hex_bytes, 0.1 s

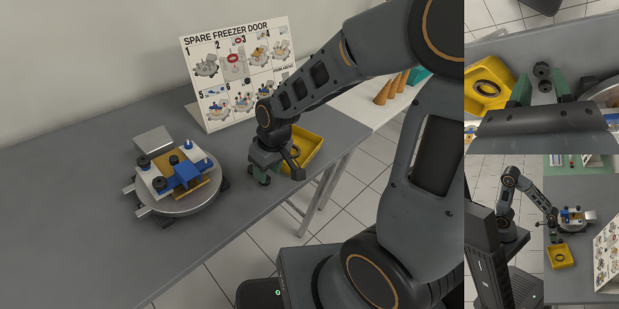R 98 478 411, 0 100 0, -78 0 -62, 40. Base. Camera 529, 1 71 70, 100 -2 0

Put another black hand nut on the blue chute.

7FE7FB8737F87F481B93E800800800
